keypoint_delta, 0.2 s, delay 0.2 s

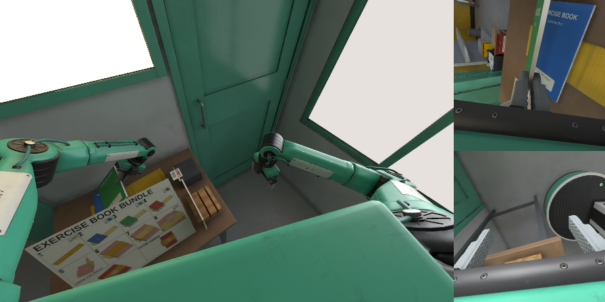R 152 609 348, 0 100 0, 41 0 -91, 110. L -506 664 359, -64 57 -52, 45 82 35, 5. Base. Head -15 50. Camera 788, 0 77 63, 100 0 0

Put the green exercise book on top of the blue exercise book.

R499500500501499500501499500 L470538488486472486494478492 B500500500
